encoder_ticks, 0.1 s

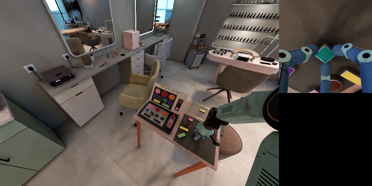R joints 9 29 114 2 29 -97, 429 -70 23, 1 0 -100, 7 100 0, 28, tips 0 -23 145, 19 11 145, -19 11 145. Torso joints 286. Base. Camera 51 235 689, 69 22 -69, 31 -95 0
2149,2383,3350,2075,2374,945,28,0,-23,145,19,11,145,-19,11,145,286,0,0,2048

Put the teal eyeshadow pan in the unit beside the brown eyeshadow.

2123,2331,3390,2083,2331,964,14,0,-14,142,7,4,140,-7,4,140,287,0,0,2048
